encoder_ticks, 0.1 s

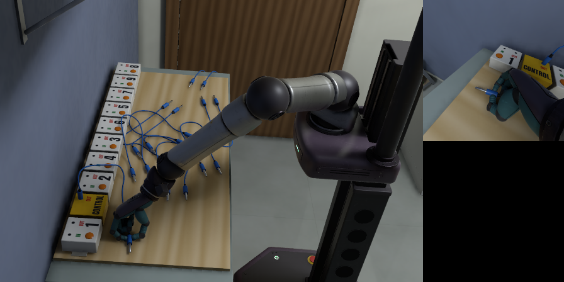R joints -47 71 -34 87 -48 -34 103, 606 313 10, -6 43 -90, 99 14 0, 2, tips 18 34 106, 18 57 108, 7 44 67, -10 40 59, -21 40 54. Torso joints 789. Base. Camera 439 1262 1111, -2 -79 -61, -100 -3 7
1515,2857,1664,3033,1504,1662,3216,2,18,34,106,18,57,108,7,44,67,-10,40,59,-21,40,54,789,0,0,2048

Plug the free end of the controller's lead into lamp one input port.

1515,2855,1663,3035,1502,1662,3216,0,18,39,103,20,51,104,7,44,64,-10,41,57,-21,41,52,789,0,0,2048
